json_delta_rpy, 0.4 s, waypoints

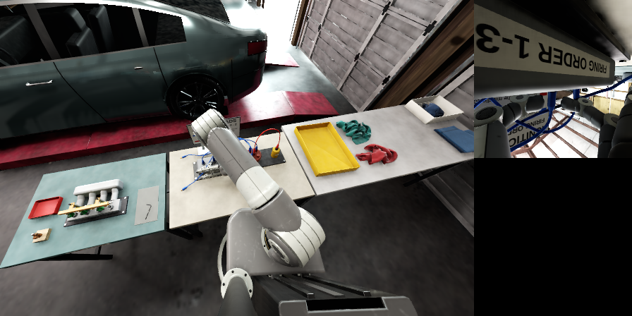R 531 285 820, 60 74 -31, -78 63 1, 25, tips 0 -26 158, 30 125 157, 0 23 160, -30 125 156. Base. Camera 9 155 1652, 54 -2 -84, -3 -100 0

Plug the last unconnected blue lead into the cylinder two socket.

{"arm": {"position": {"x": 1.2, "y": 1.0, "z": -1.3}, "rotation": {"roll": 0.0, "pitch": -0.5, "yaw": 0.0}, "grip": 0.16, "thumb": {"thumb_x": 0.0, "thumb_y": -0.1, "thumb_z": -0.1}, "index": {"index_x": 0.0, "index_y": 0.4, "index_z": -0.3}, "middle": {"middle_x": 0.0, "middle_y": -0.5, "middle_z": -0.6}, "ring": {"ring_x": 0.0, "ring_y": -0.2, "ring_z": 0.2}}, "base": {"forward": -0.2, "left": 0.0, "turn_left": 0.0}}
